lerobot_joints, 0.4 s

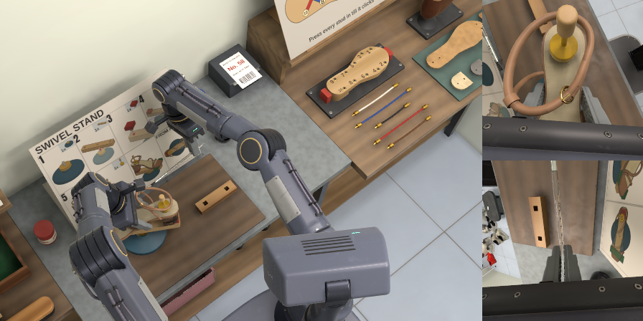R joints 4 79 22 25 -40 103 -84, 608 -206 930, -40 -3 -91, 91 4 -40, 4. L joints -11 61 -5 73 16 59 64, 528 12 926, -23 -45 -86, -89 45 0, 51. Torso joints 589. Base. Camera -161 325 2590, 35 -32 -88, -62 -78 4
{"right_j1.pos": 4.5, "right_j2.pos": 79.0, "right_j3.pos": 21.7, "right_j4.pos": 25.4, "right_j5.pos": -40.0, "right_j6.pos": 103.4, "right_j7.pos": -83.7, "right_grip.pos": 4, "left_j1.pos": -11.4, "left_j2.pos": 60.7, "left_j3.pos": -5.0, "left_j4.pos": 72.8, "left_j5.pos": 15.7, "left_j6.pos": 59.5, "left_j7.pos": 64.3, "left_grip.pos": 46, "t1.pos": 588.8, "forward.pos": 0.0, "left.pos": 0.0, "turn_left.pos": 0.0}

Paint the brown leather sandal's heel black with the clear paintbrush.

{"right_j1.pos": 5.4, "right_j2.pos": 76.7, "right_j3.pos": 22.0, "right_j4.pos": 30.7, "right_j5.pos": -39.9, "right_j6.pos": 99.8, "right_j7.pos": -81.9, "right_grip.pos": 0, "left_j1.pos": -11.5, "left_j2.pos": 60.8, "left_j3.pos": -5.1, "left_j4.pos": 72.8, "left_j5.pos": 15.7, "left_j6.pos": 59.4, "left_j7.pos": 64.3, "left_grip.pos": 30, "t1.pos": 588.8, "forward.pos": 0.1, "left.pos": -0.1, "turn_left.pos": 0.0}
